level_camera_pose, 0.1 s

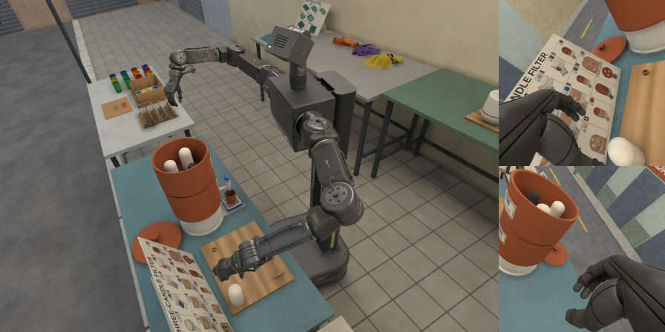R -420 672 1256, 0 100 0, -49 0 -87, 22, tips 13 22 105, 20 57 105, 5 56 105, -8 34 56, -18 33 50. L -167 932 502, 0 100 1, 98 0 -21, 64, tips 12 0 104, 20 -77 106, 6 -77 106, -8 -34 55, -18 -33 50. Base. Camera 1858, -7 66 75, 99 11 0
R395668564500600500451500413022t500500500i500500500m500500500r500500500l500500500 L458733376500600501598500479064t500500500i500500500m500500500r500500500l500500500 B500500500

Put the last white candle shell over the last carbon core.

Rt500499499l500500499 L458748376500600500598500479064t500499500
